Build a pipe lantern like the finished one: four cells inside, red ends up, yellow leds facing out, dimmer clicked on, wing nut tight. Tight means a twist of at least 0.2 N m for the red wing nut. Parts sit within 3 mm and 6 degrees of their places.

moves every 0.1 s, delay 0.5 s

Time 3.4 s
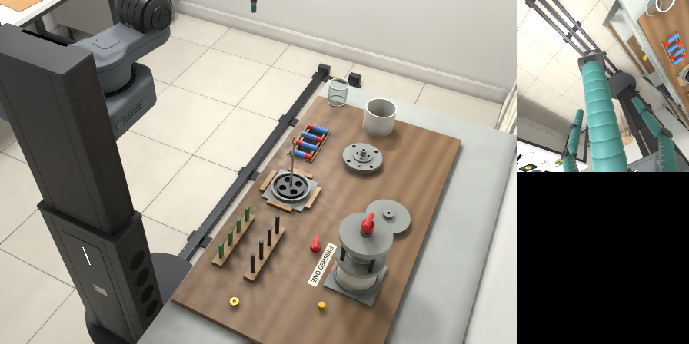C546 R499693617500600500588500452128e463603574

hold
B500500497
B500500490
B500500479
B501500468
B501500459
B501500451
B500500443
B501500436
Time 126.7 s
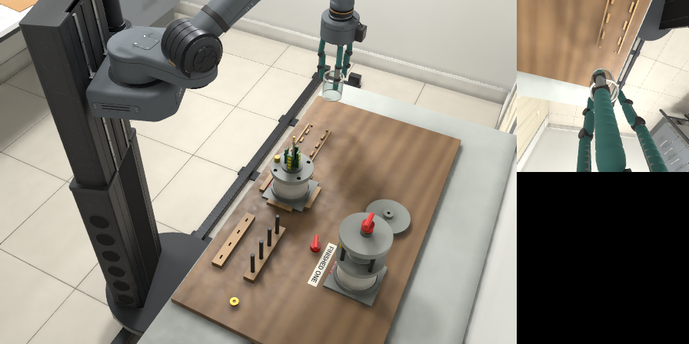C546 R556725562502600501415502448058e515621534

R481478455
R481479454
R480480454499500501500
R480481454
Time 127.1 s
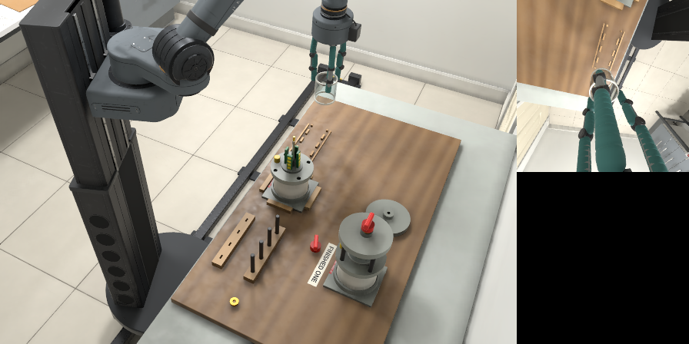C546 R547713543501600501415502448058e505609519

R480483454
R480485452
R480487452
R481491455
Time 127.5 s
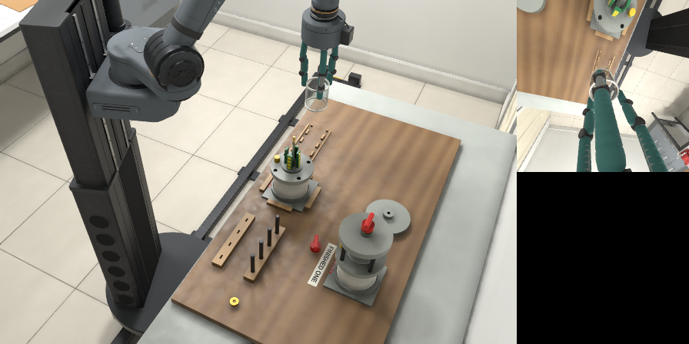C546 R539703523501600501415502447058e493599504

R483496461
R489505473
R495514485
R498523494499499500500
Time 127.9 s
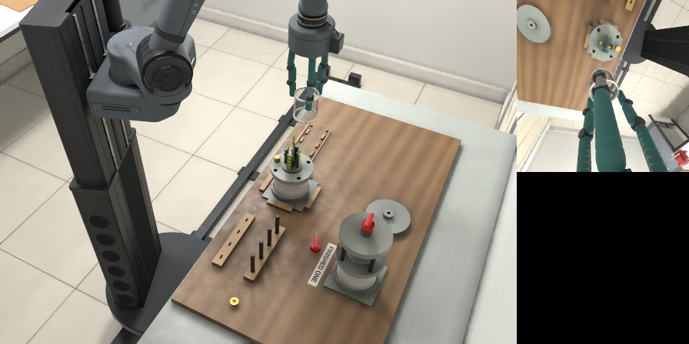C546 R529696502501600501415502447058e480593491

R500527499
R500523501500500500500
R500516500
R500508500
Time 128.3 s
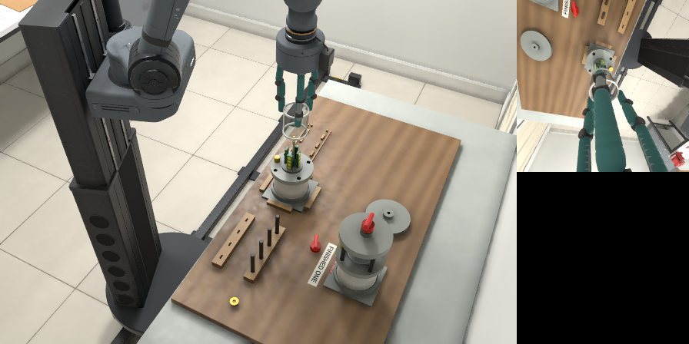C546 R523696487501600501415501447058e472591483

hold
hold
hold
hold
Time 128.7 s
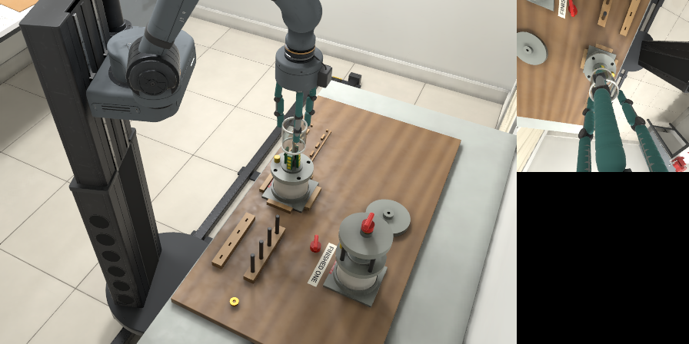C546 R523706487500600500416500446058e477594483

hold
hold
R500507500
R500516500501500500500e508509498
R500523500
